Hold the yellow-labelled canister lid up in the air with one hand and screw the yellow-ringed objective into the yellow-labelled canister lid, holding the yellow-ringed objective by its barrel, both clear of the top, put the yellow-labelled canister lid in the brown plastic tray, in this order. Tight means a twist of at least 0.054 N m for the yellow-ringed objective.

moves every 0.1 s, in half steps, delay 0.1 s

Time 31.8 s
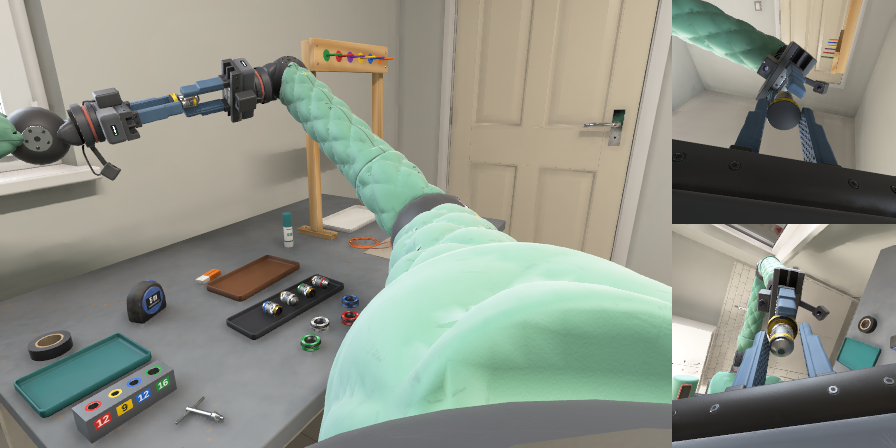C517 R435498443418517445473574562033e536540371 L433498441582482554443485581034e291505330

R501498496579484555500 L506496495414518440500
R503498497581482556500 L506496495414518440500e513490512
R501496496580482553500 L506498495415518443500
R501496496580484553500 L506496495415518443500e510490509
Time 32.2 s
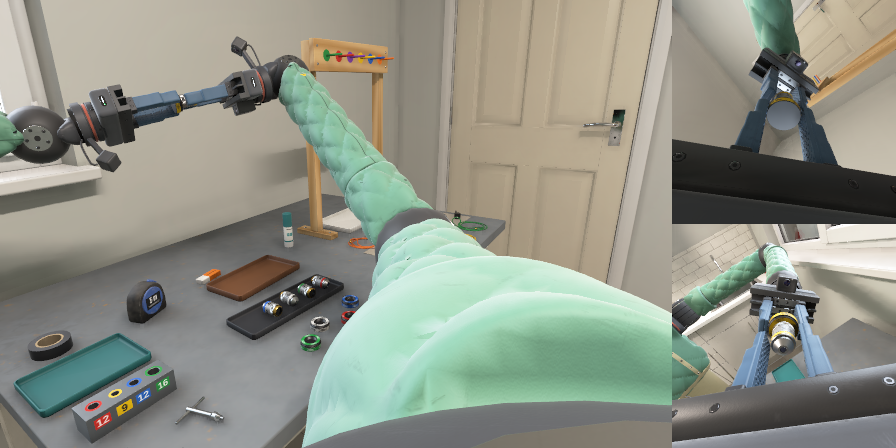C517 R435498443418517445446508584033e530545371 L433498441582482554465560572034e291503330

R503496497581482556500 L504494495414518440500
R503496497581482556500 L506494493412518440500e508496509
R501496498581482556500 L506498495412518440500e511496512
R501498498581482556500 L506496495414520440500
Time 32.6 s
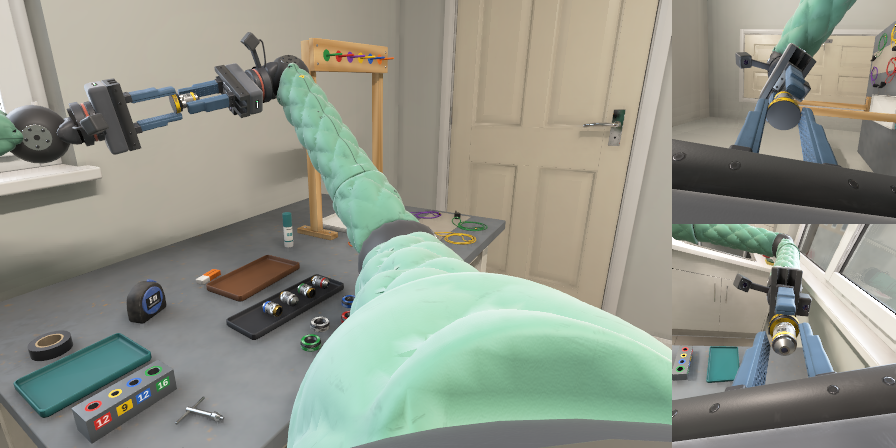C517 R435498442418517445447441561033e525549370 L433498441582483555508598520034e291502330

R501498496581482556500 L504498495414520440500e511500512
R503496497581484556500 L503498497412518440500
R503496497580484553500 L505496497414518440500e508494509
R503496497582482554500 L506496495414518440500
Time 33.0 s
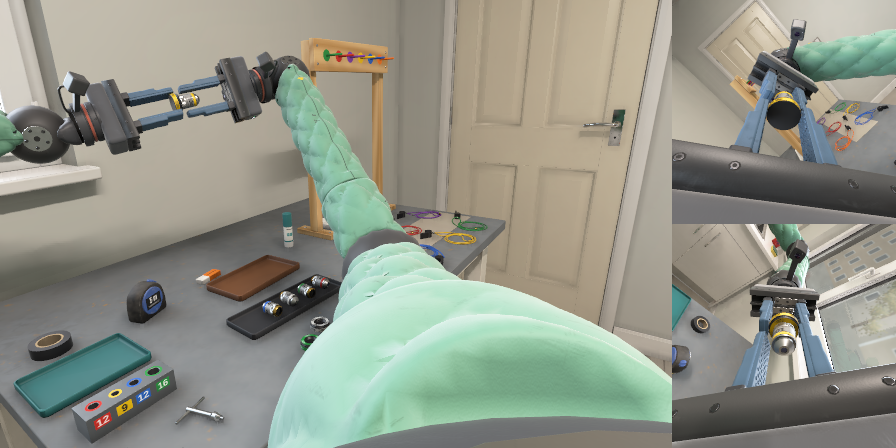C517 R435498443418517445477403506033e520552370 L433498441582483554546577455034e291502330

R503496497559488541500 L504494495436514458500
R501496496526494518500 L504496495470506481500
R501498496507498504500
hold
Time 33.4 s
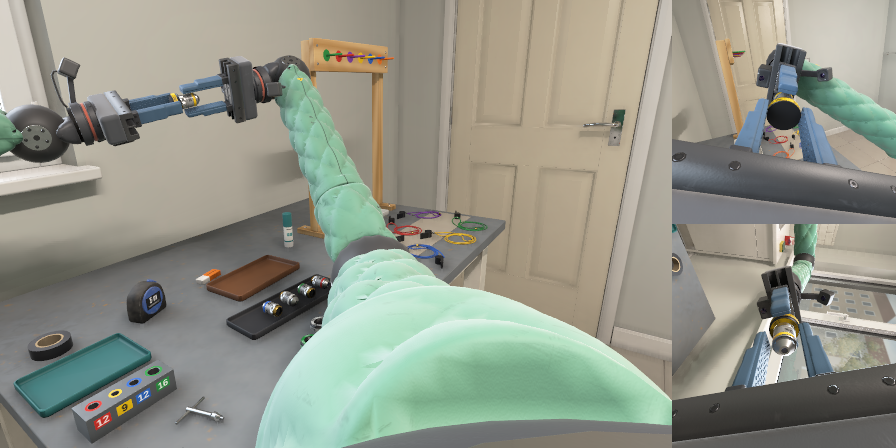C517 R435498443418517445505407463033e516553370 L433498441582483554557532424034e291501330

hold
hold
R503496497
R505494497500500500493
hold
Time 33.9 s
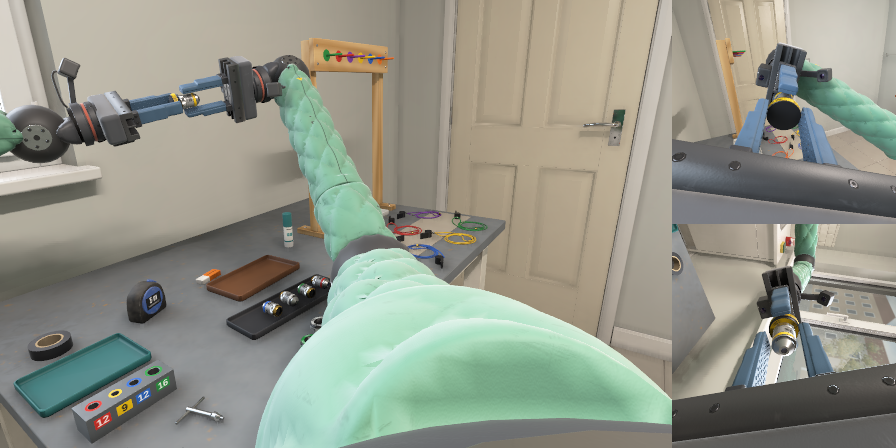C517 R435498442418517445505407463033e516553370 L433498441582483554557532424034e291501330

hold
R501498498500500500493
hold
hold
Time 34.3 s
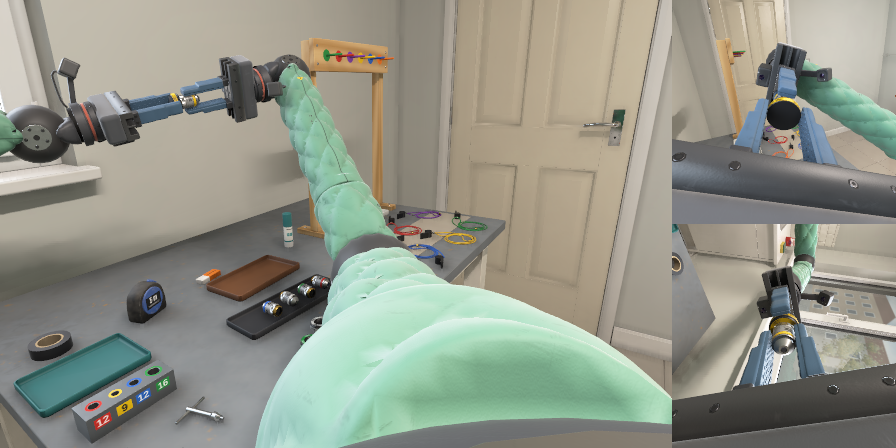C517 R436498443418517445505407463023e516552370 L433498441582483554557532424034e291501330

R503496497495502496500 L506496495505498504500
R503496497468508480493 L506496495537492524500e511498512
R501496496439514459504 L506498495568484546500
R501496496424516448500 L506496495585480557500e511500512
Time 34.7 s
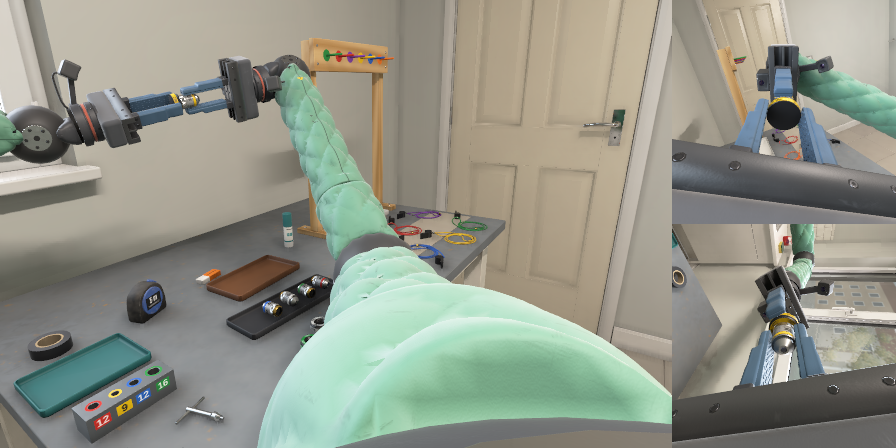C517 R436498443418517445494402479023e517552370 L433498441582482554555551434034e291501330

R501496496422518447500 L506498495586480560500
R503496497422518447500 L506496495586482560500
R501496496420518447500 L505496497586480560500e509506511
R501496496422516447500 L505498497585480557500
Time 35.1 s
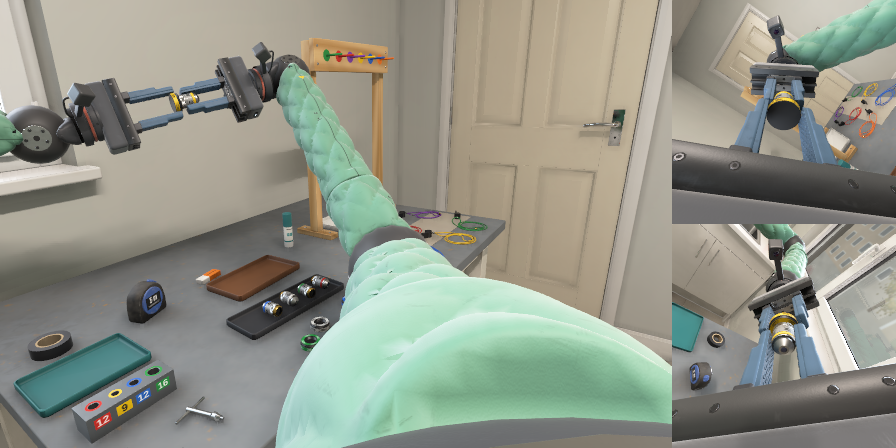C517 R435497443418517445458418538023e522550370 L433498441582482554527596491034e291502330

R501496496424516448500 L506498495585482557500
R501496496424516448500 L506498495585482559500e509506511
R503496497422516447500 L506498495585480559500
R503496497420518447500 L507496496588480560500e509502511
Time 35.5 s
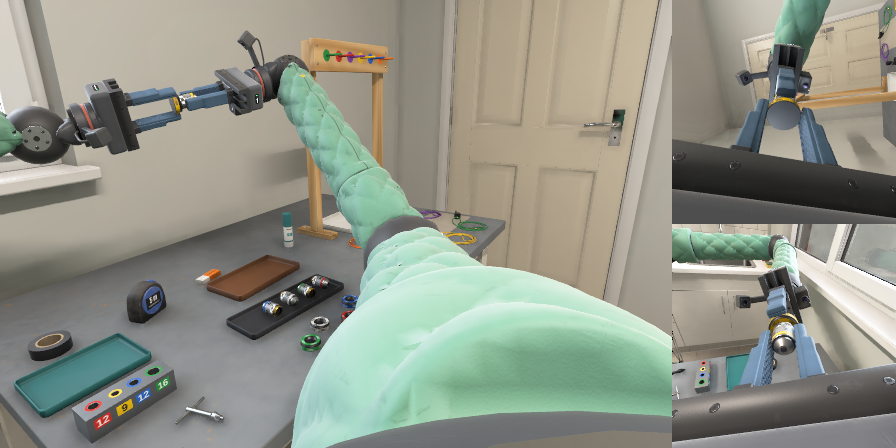C517 R435498443418517445443473577023e527547371 L433498441582482554483584552034e291503330

R501496496422518447500 L506496495588482560500
R501496496424516448500 L506496495585482559500e511502512
R501498496424516448500 L506498495585482557500
R501498496422516447500 L506496495587482558500e509506511
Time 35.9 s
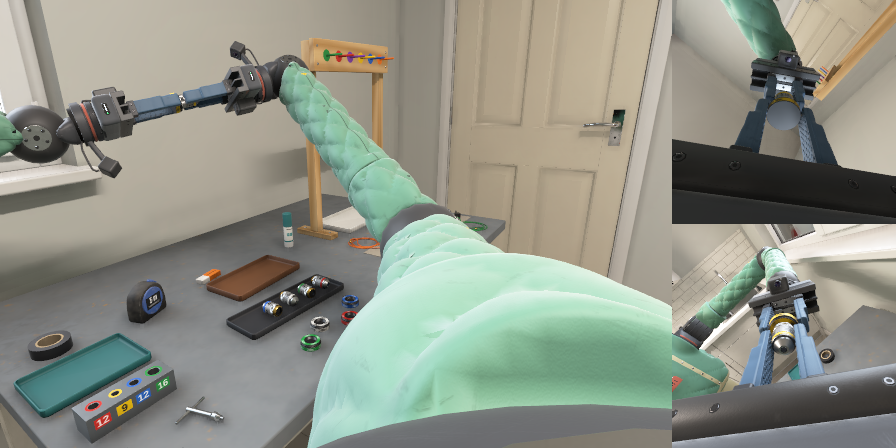C517 R435498442418517445456543579023e533543371 L433498441582483555449521583034e291504330

R503496497422516447500 L507496496587480558500e512504514
R501496496420516447500 L508496494588480560500
R501496496422516447500 L506496493586482560500
R501496498421518445500 L506496493588482560500e509512511
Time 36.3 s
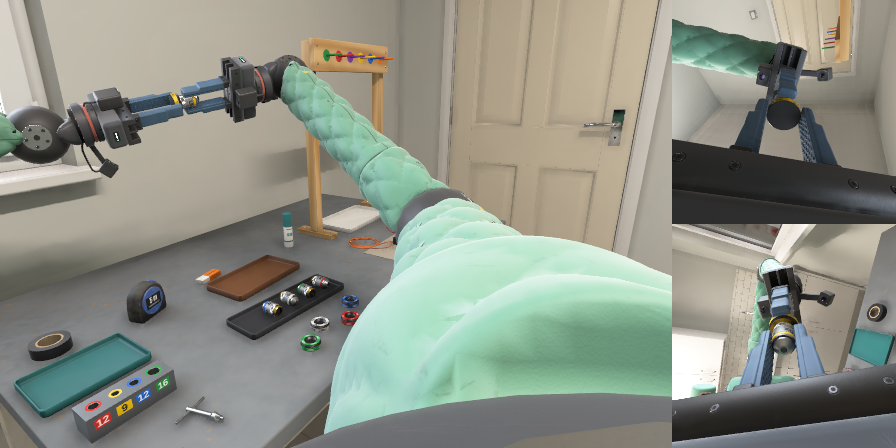C517 R435498442418516445491591540023e538538371 L433498441582483555446446564034e291505330

R501498498423516445500 L508496494587482558500e512514514
R503496497424516448500 L508496494585482557500e512516514
R501496496422516447500 L509496492587482558500
R501496496422516447500 L509496492589482558500
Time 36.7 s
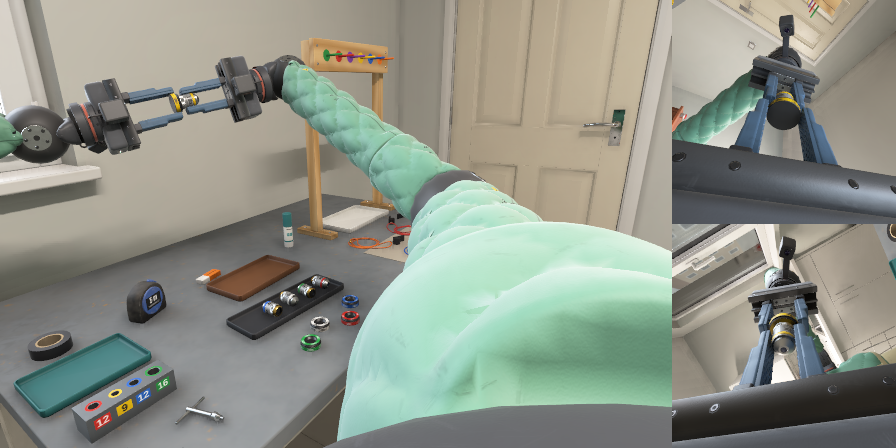C517 R435498442418517445531593482023e542533371 L433498441582483555475403507034e290509330

R501498498422518447500 L509496492587482558500e511534514
R501496498420518447500 L510496495587482558500e514536515
R501496498422516447500 L508496494588482556500e511534512
R501498496422516447500 L506498493588482556500
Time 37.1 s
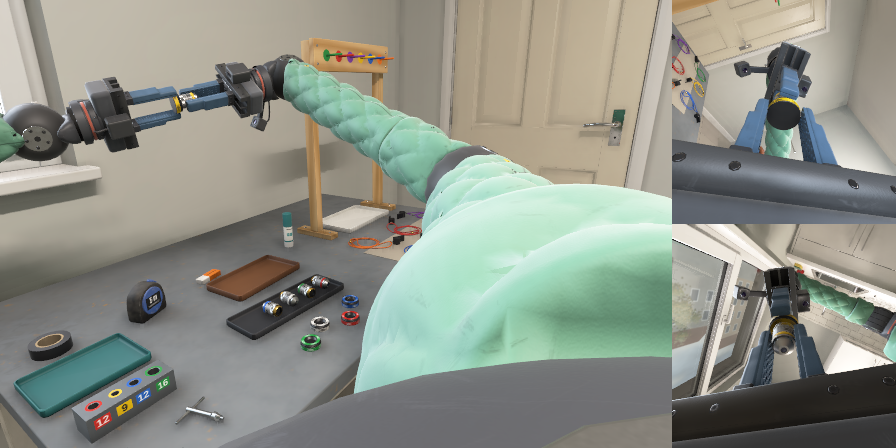C517 R435497442418517445557541428023e547523370 L433498441582483554525425439034e291521331

R501498496424516448500 L506496495585482557500
R503494497422516447500 L507494496587482558500
R503496497424516448500 L506496495585482557500
R501498496422516447500 L506498495587482558500
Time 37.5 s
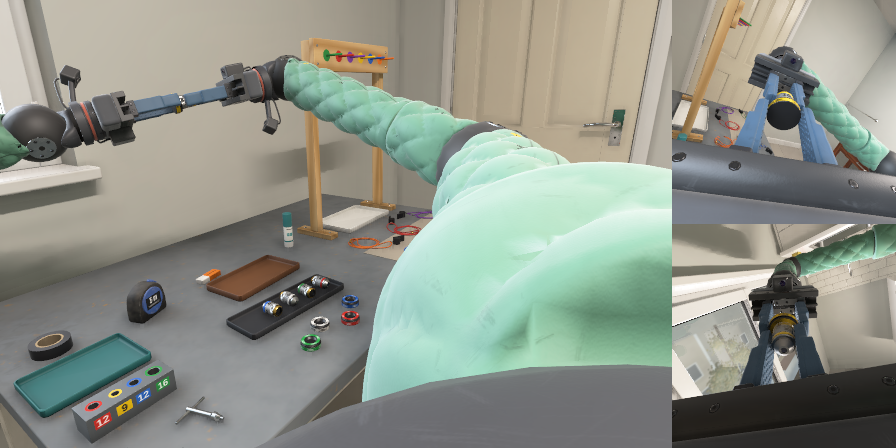C517 R435498442418517445551480417023e550518370 L433498441582483555552483417034e292525331

R501496496422516447500 L506496495585484557500
R501496496421516445500 L506496495587482558500
R501496496426514448500 L506496495582484554500
R501498496445512462500 L505498497561488541500
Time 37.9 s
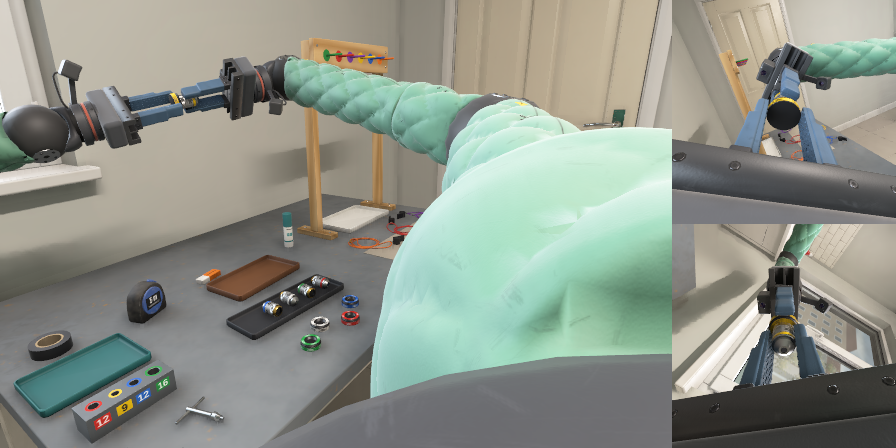C517 R435497442418517445522421442024e552510369 L433498441581482555554557438034e292527331

R501498496467508478500 L502496499536494526500
R503498497485504489500 L502496499517496512500
L502496499507498504500
hold
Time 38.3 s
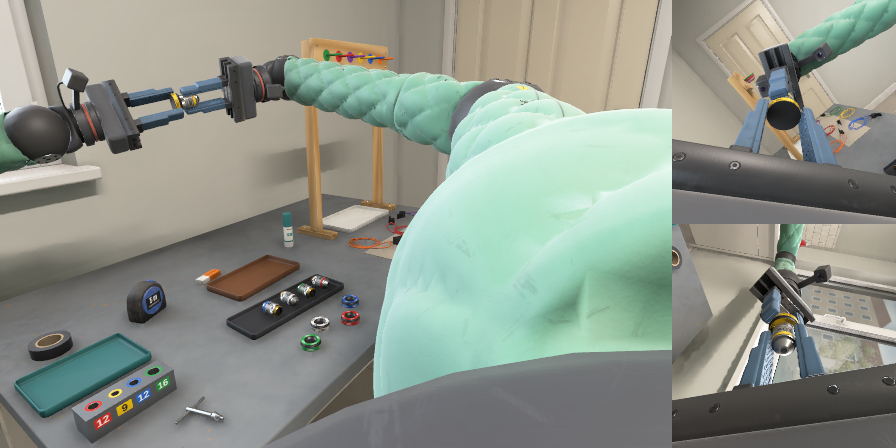C517 R435498442418517446507409460024e553506369 L434498441582482555546578457034e292527332

R501496496
hold
R501496496
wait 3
R501496496500500500490 L503498497500500500520
hold
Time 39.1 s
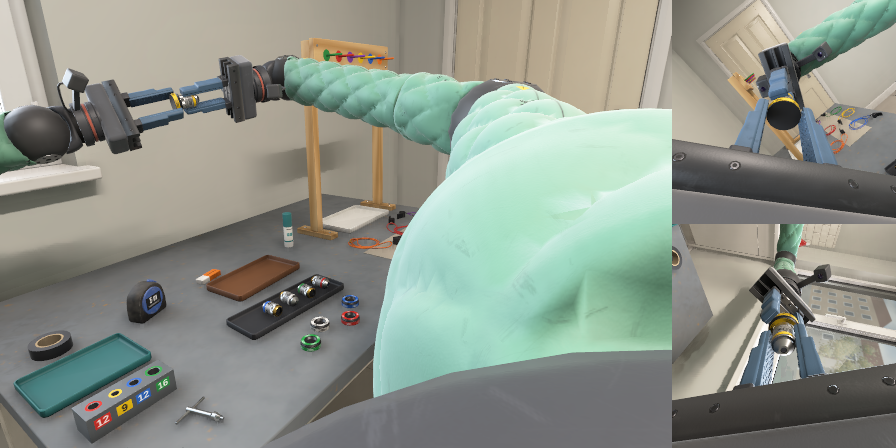C517 R435498442418517446507409460023e553506368 L434498441582482555546578457034e292527332

hold
R501496496
R513496504501500498500 L497498495
R534492519504498495500 L485500487
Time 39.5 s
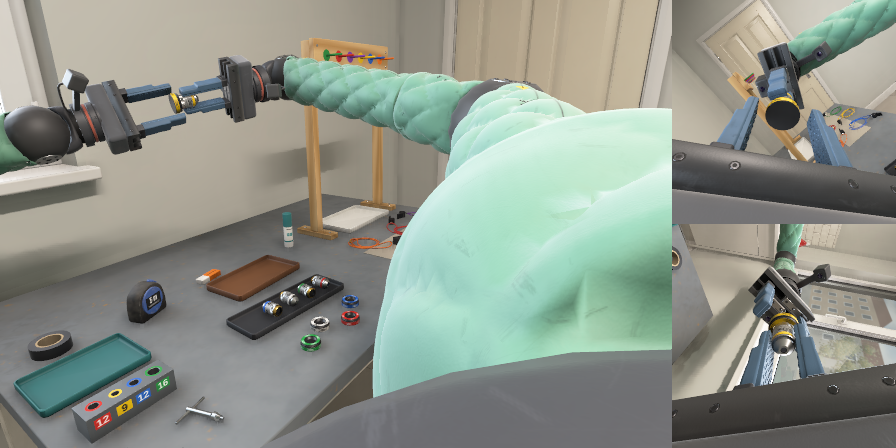C517 R435497442418517446507409460023e553506368 L434498441582482555546578457054e292528332

R548506529512496489500 L473502477
R545536530521496479500 L461504469
R536564526525494472500 L458506466
R521580519526494470500 L459506469e476514468
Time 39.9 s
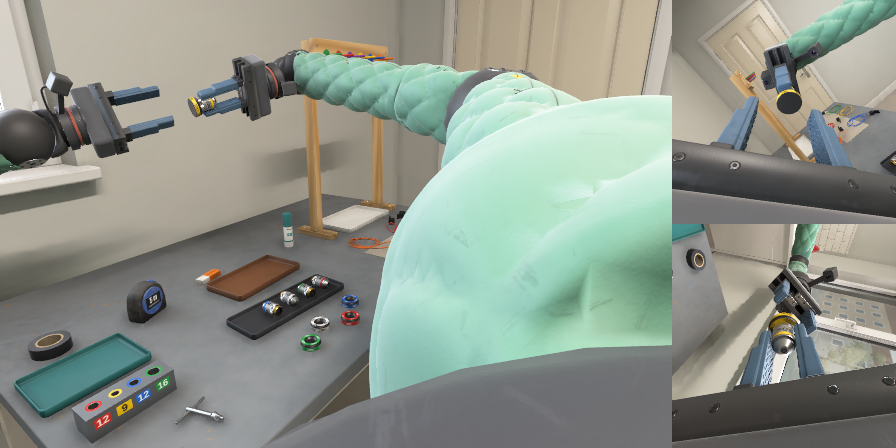C517 R443501448421528446500412453023e551502369 L428499437582482555546578457054e287528326

R512588514528494471500 L468504474e484514476
R511586514528494471500 L479504481e490510484
R512586514526494470500 L489500486e497506495
R512588514526492470500 Le500508500
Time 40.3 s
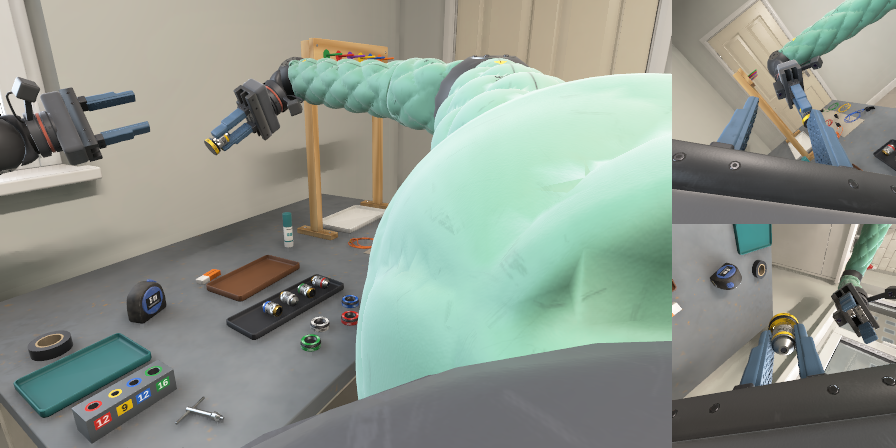C517 R446519452432555450485424437023e548499369 L420501432582482555546578457054e282529319

R511588514528492471500
R511584514528494471500 L502498499
R512586514528494471500
R512584516528494471500
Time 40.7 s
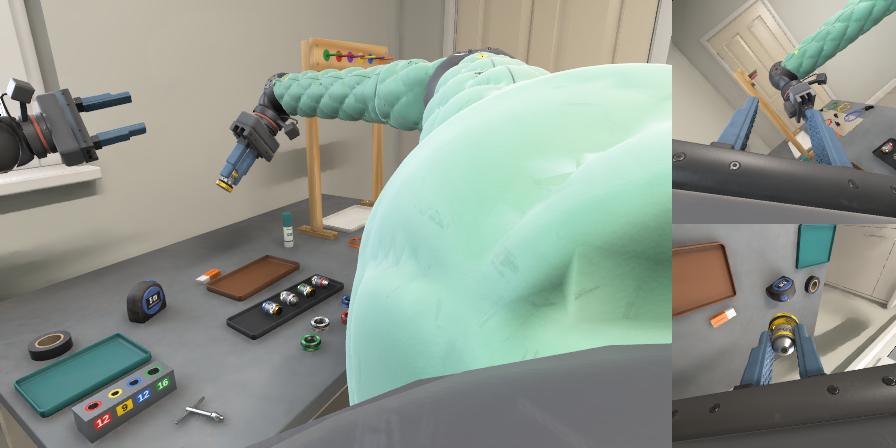C517 R448539456449576460474442423023e545497370 L419501431582482555546578457054e281530318

R512582516528494471500
R512582516528494471500
R512580516528494471500
R514582517528494471500
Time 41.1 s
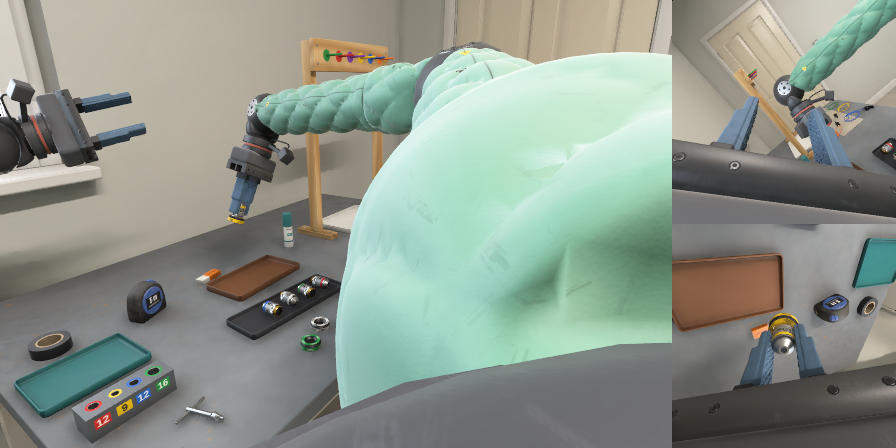C517 R450561460472593477467468411023e541496371 L419501431582482555546578457054e281530318

R512580514525494472500
R511582512525494474500
R508574509521496477500e458514508
R507558504518498482500
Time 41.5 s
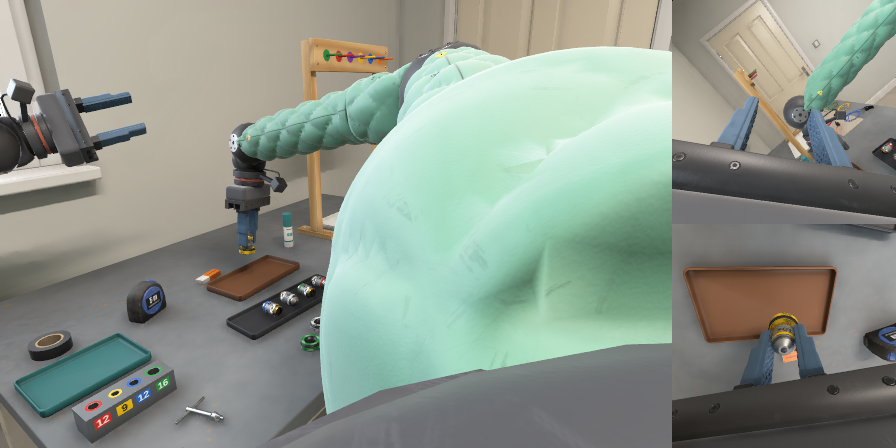C517 R452577463491599492467489406023e538496371 L419501431582482555546578457054e281530318

R504536501512498489500
R504514499
hold
R503496497
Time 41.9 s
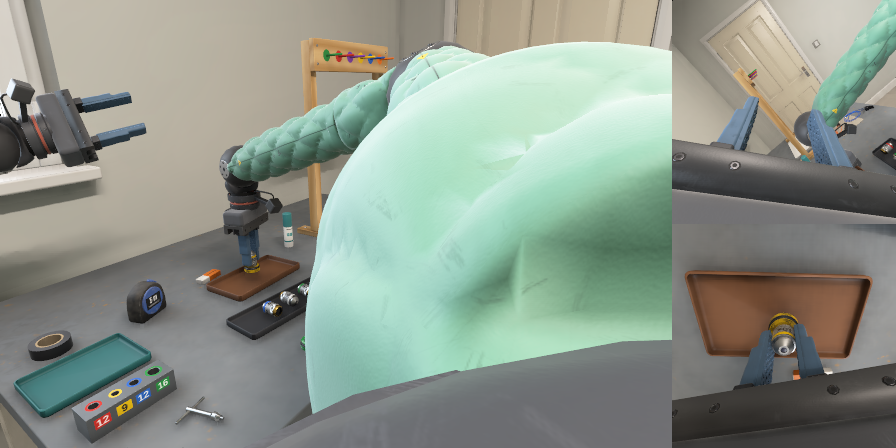C517 R453587464500600500468500405023e535496372 L419501431582482555546578457054e281530318

hold
hold
L501496498
R502496501 L500496500
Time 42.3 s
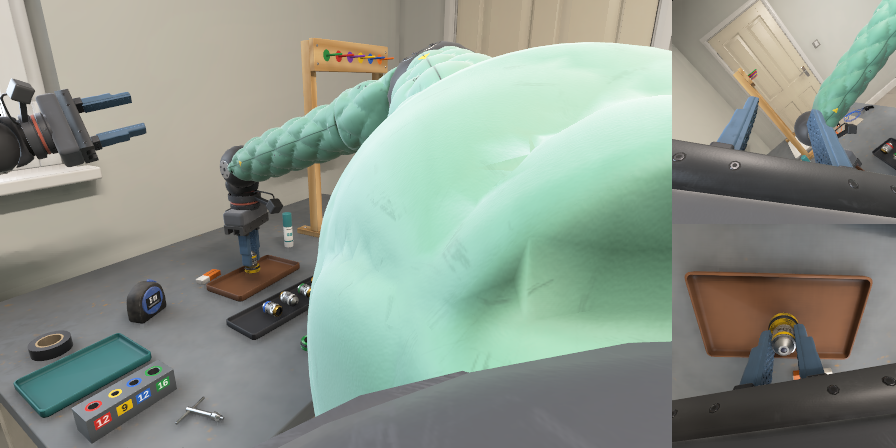C517 R453587464500600500468500405023e535496372 L419501431582482555546578457054e281530318

hold
hold
hold
R503508497
R503518497
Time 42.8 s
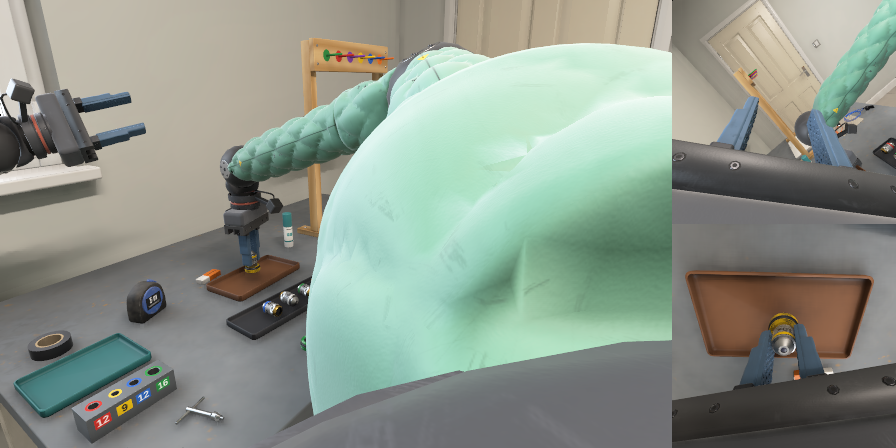C517 R453587465500600500468500405023e535496372 L419501432582482555546578457054e281530318

R501520496
R501514496
R503510497
R503506497
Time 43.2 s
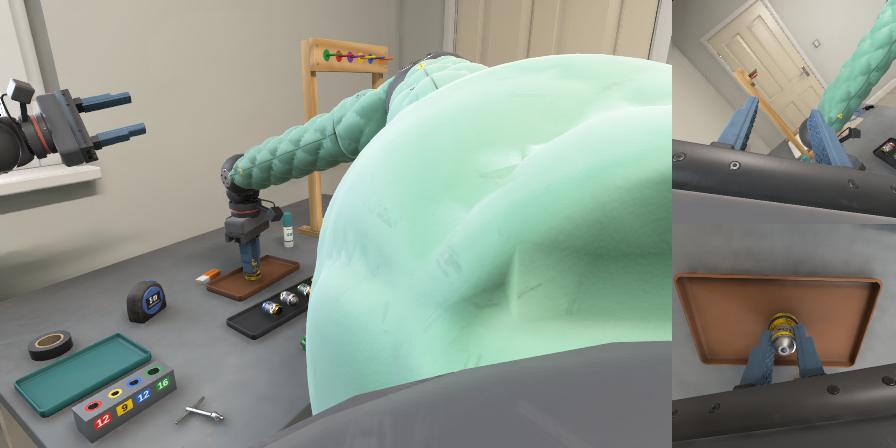C517 R453591464500600500468500405023e535498372 L419501432582482555546578457054e281530318

hold
hold
R502500499498500499523
hold
hold
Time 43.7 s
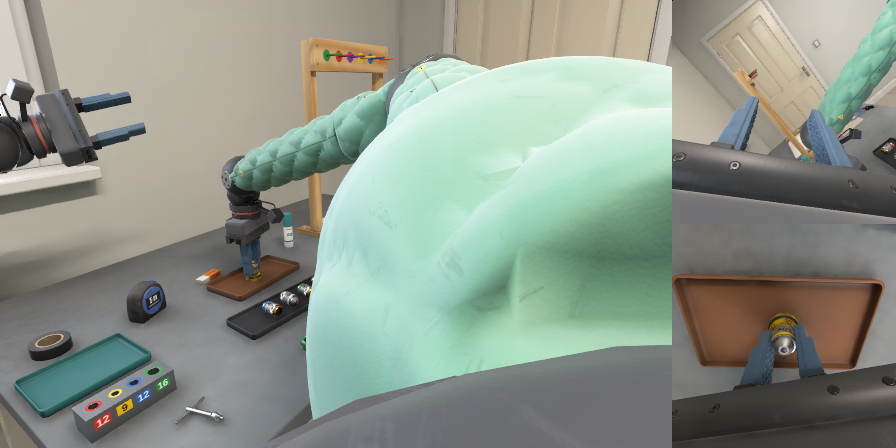C517 R453592464500600500468500405023e535499372 L419501432582482555546578457054e281530318

hold
hold
R501494496
R501484496
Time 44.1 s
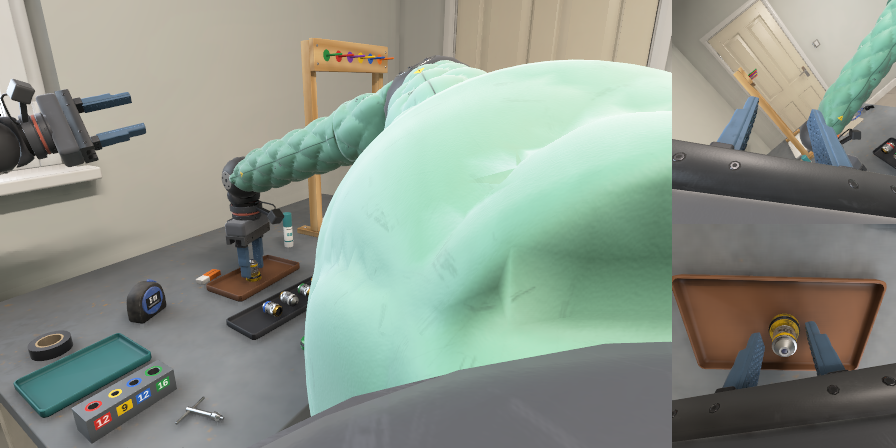C517 R454592464500600499468499405046e534499372 L419501432582482555546578457054e281530318

R501464498
R501438496
R503416490
R503408482
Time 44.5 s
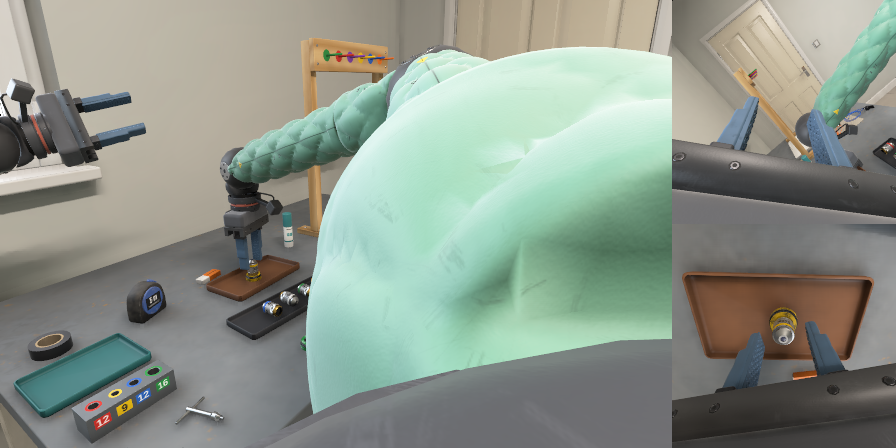C517 R453586464500600500468500405046e535496372 L419501432582482555546578457054e281530318

R501418475
R502434473
R501450477
R501470484
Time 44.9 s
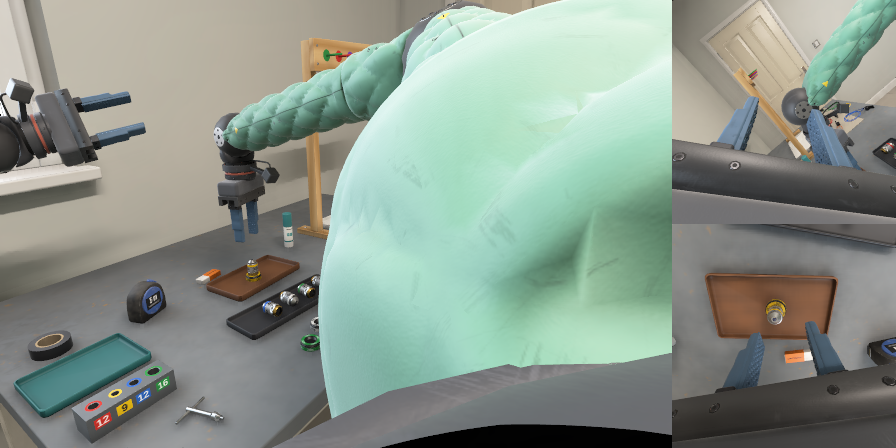C517 R453568460500600500468500405046e540486369 L419501431582482555546578457054e281530318

R502486492500500500500
R503494497
hold
hold
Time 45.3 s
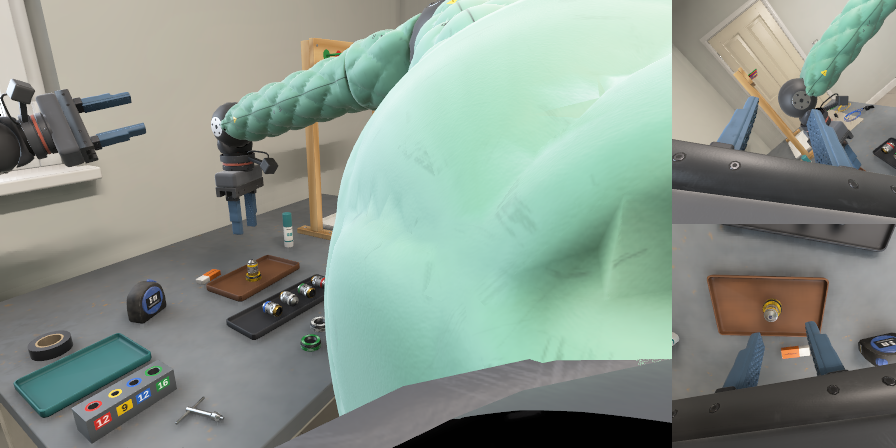C517 R453565458500600500468500405046e541483368 L419501432582482555546578457054e281530318

L501496496
hold
hold
hold
hold
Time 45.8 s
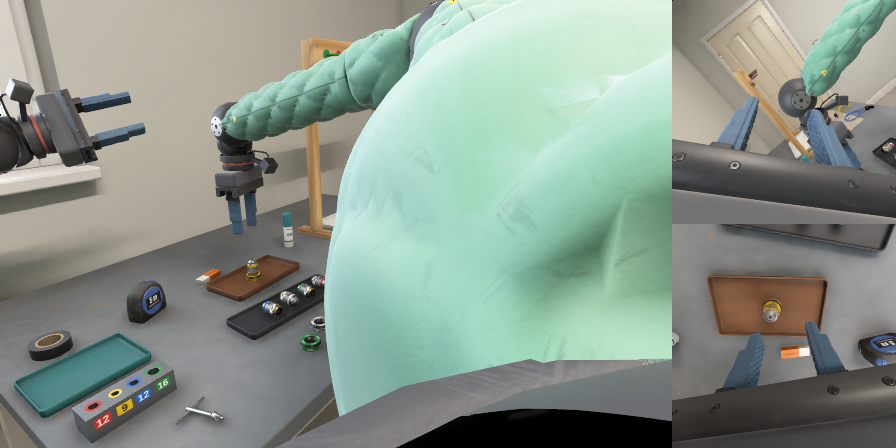C517 R453565458500600500468500405046e541483368 L419501432582482555546578457054e281530318

hold
hold
hold
hold
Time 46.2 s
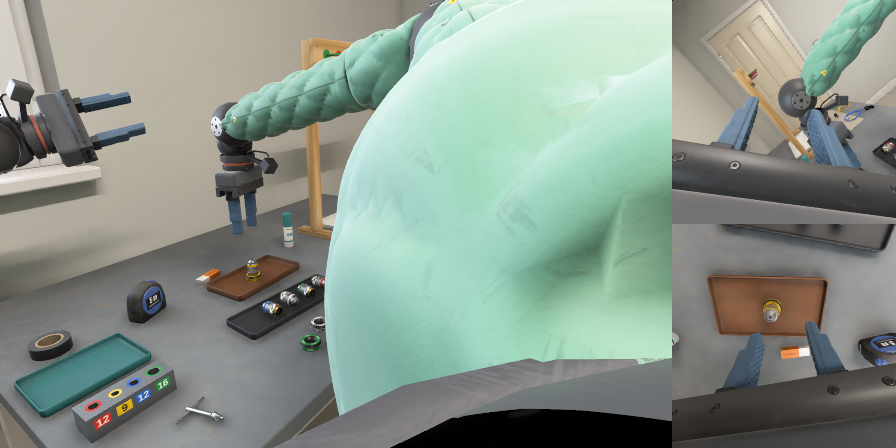C517 R453565458500600500468500405046e541483368 L419501432582482555546578457054e281530318

done
